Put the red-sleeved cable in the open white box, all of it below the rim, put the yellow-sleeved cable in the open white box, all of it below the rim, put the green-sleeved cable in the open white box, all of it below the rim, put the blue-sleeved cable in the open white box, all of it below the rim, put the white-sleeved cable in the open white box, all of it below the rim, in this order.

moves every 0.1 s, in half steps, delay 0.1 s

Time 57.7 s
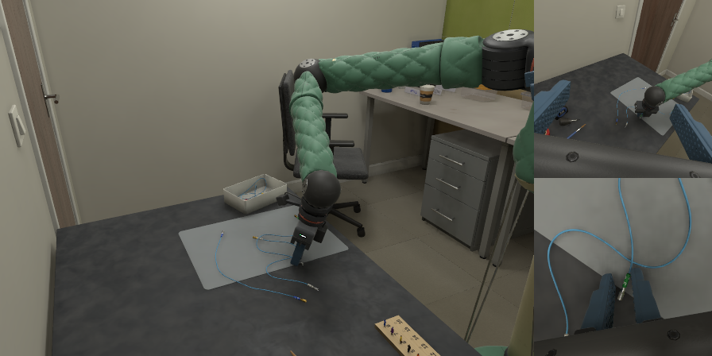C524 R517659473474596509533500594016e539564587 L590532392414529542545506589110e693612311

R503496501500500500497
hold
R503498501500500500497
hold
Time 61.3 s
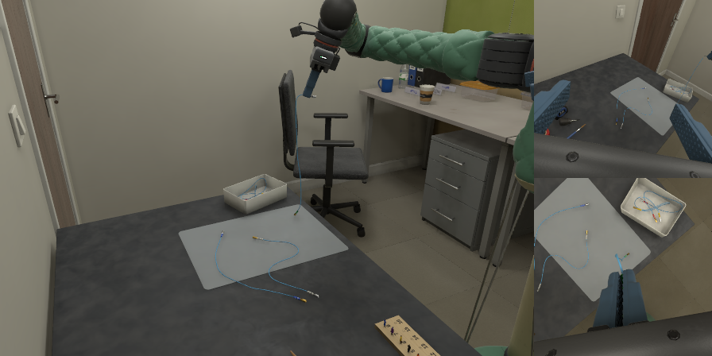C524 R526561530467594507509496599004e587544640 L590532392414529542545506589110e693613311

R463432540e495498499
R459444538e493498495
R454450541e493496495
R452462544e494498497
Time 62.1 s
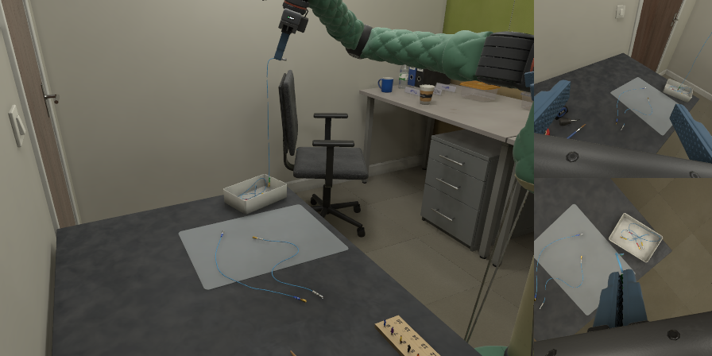C524 R506544549467594507509496599004e588544641 L590532392414529542545506589110e693612311

R459494538
R462496534
R468498528
R483498515
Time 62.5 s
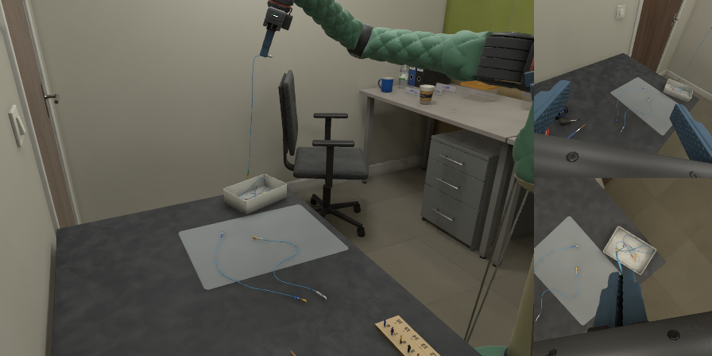C524 R497543557467594507509496599004e589544641 L590532392414529542545506589110e693612311

R494496506
hold
hold
hold
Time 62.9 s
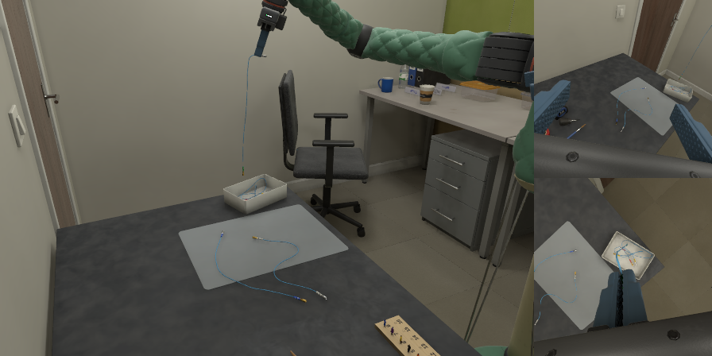C524 R495543559467594508510495599004e589544641 L590532392414529542545506589110e693612311

hold
R504498500
R506498499
hold
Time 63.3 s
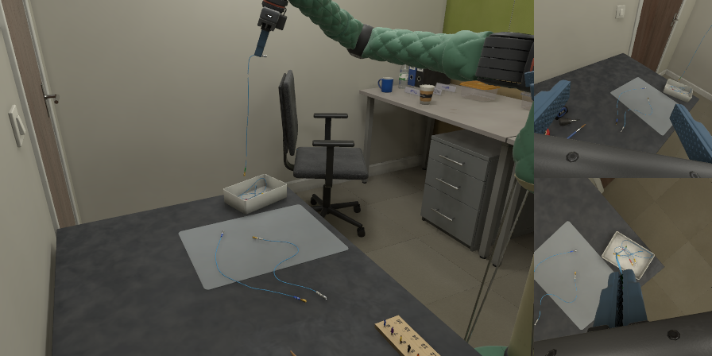C524 R495543559467594508510495599004e589544641 L590532392414529542545506589110e693612311

hold
hold
hold
hold
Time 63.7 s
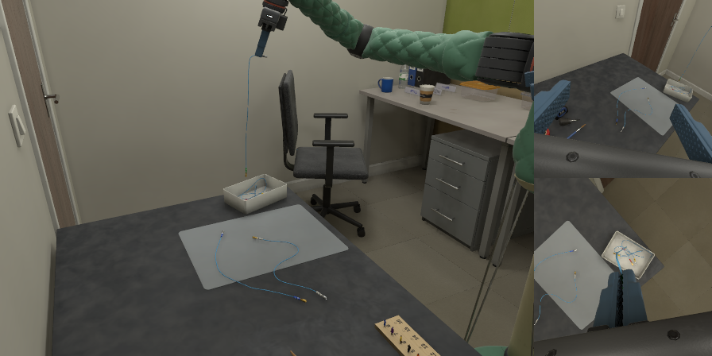C524 R495543558467594508510495599004e589544641 L590532392414529542545506589110e693612311

hold
hold
hold
hold
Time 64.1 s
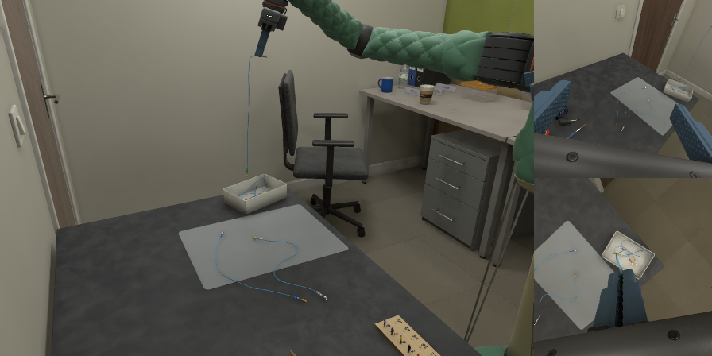C524 R495543558467594508510495599004e589544641 L590532392414529542545506589110e693612311

hold
hold
hold
hold
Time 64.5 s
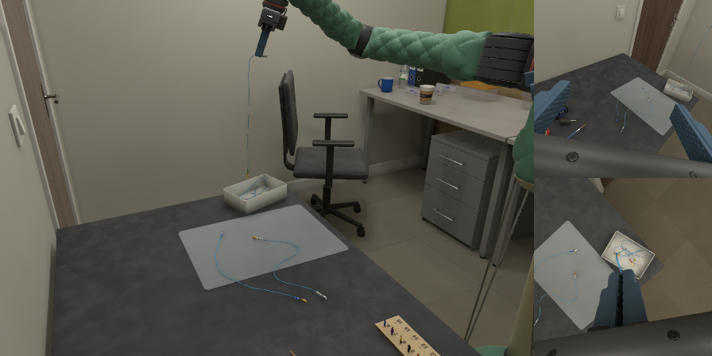C524 R495543558467594508510495599004e589544641 L590532392414529542545506589110e693612311

hold
hold
hold
hold
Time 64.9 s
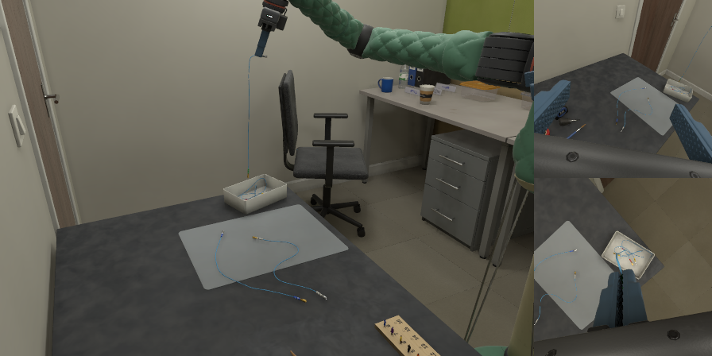C524 R495543558467594508510495599004e589544641 L590532392414529542545506589110e693612311

hold
hold
hold
R502506499500498500500
R500518496
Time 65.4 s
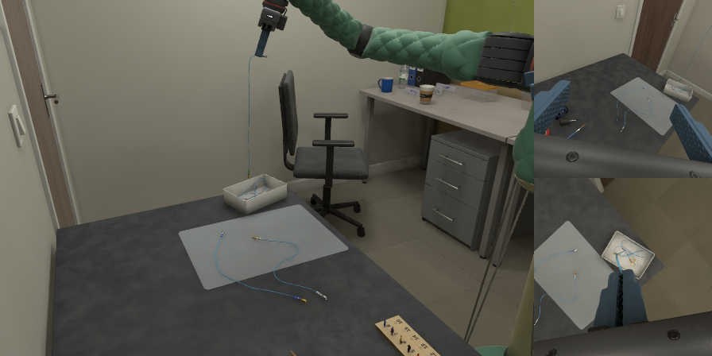C524 R495544558467594507509495599004e589544641 L590532392414529542545506589110e693612311

R497534490
R494542485
R492542482
R489538481
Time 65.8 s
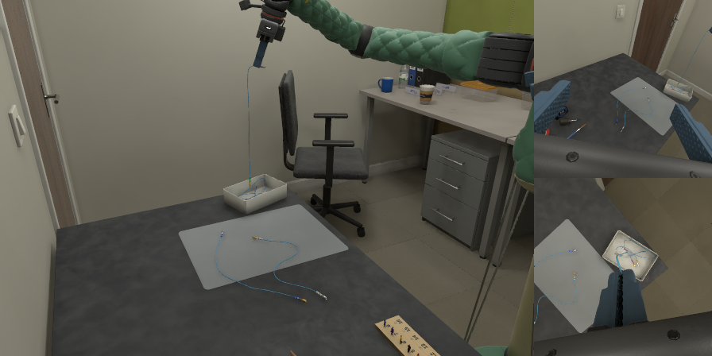C524 R493553556467594507509495600004e589544642 L590532392414529542545506589110e693612311

R487530482
R490524487499500498500
R497520495
R505518504
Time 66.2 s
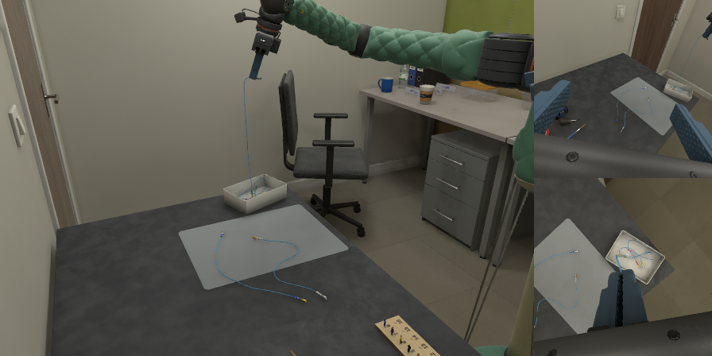C524 R491559553468594507509496600004e588543641 L590532392414529542545506589110e693612311

R517518518e514510508 Le496502505
R526516529
R538516541
R545516550
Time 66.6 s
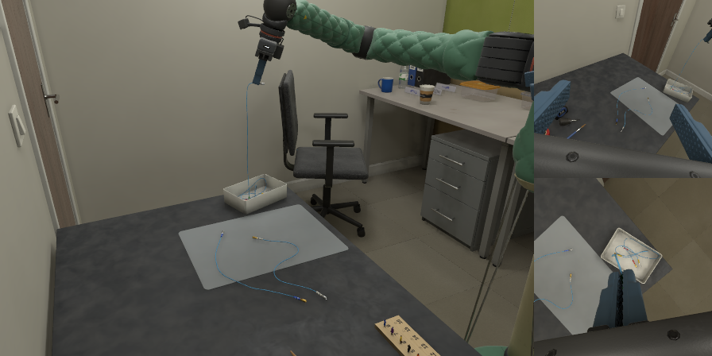C524 R495564559467594507509496600004e595546645 L590532392414529542545506589110e693612311

R551514556
R552514558
R546516552e557514522
R537520543e547512517
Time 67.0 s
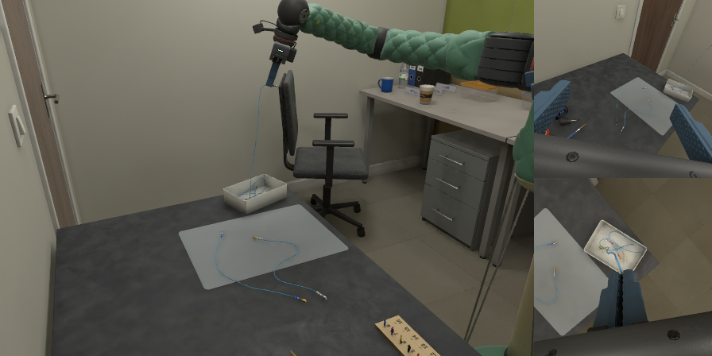C524 R505567570467594507509496600004e610548651 L590532392414529542545506589110e694613311

R524526533499500498500e535508512
R510532522e520502507
R500538507
R491540496502500499500
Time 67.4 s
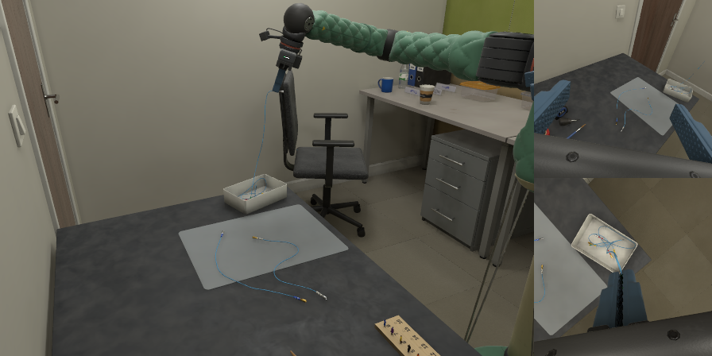C524 R507575575468595506509496600004e617549654 L590532392414529542545506589110e693613311

R484542484
R480544477
R476546470
R471550466499500498500e449498481
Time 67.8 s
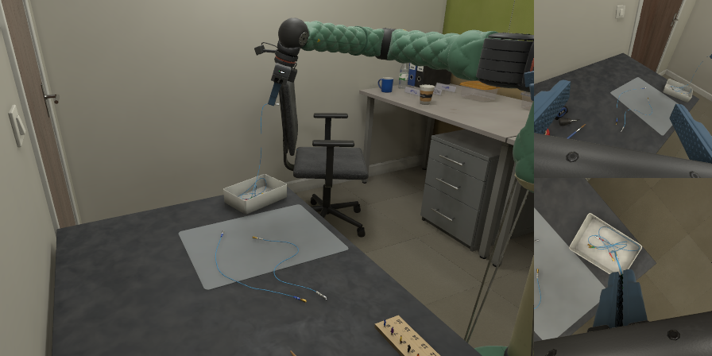C524 R502585571469595507509495600004e612547652 L590532392414529542545506589110e693613311

R467552464e442500476
R462556459
R462560462
R463564464
